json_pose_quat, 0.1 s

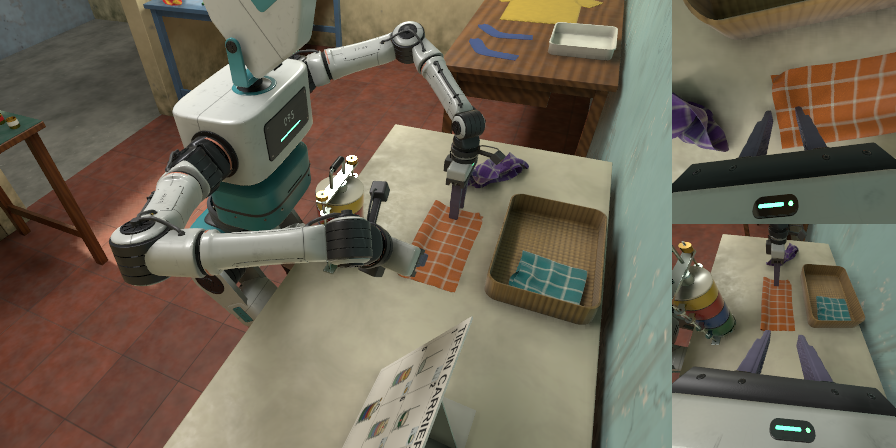R 506 -237 228, 14 69 -71, 98 -20 0, 49. L 531 178 13, 0 -2 -100, -8 -100 2, 43. Base. Camera 661 -837 855, -33 67 -66, 92 39 -6
{"right": {"position": [0.506, -0.237, 0.228], "rotation": [0.242, -0.716, -0.584, -0.297], "gripper": 0.049}, "left": {"position": [0.531, 0.178, 0.013], "rotation": [0.010, 0.999, -0.039, 0.002], "gripper": 0.043}, "base": [0.000, 0.000, 0.000]}

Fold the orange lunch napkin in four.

{"left": {"position": [0.530, 0.176, 0.011], "rotation": [0.012, 0.999, -0.039, 0.001], "gripper": 0.034}}
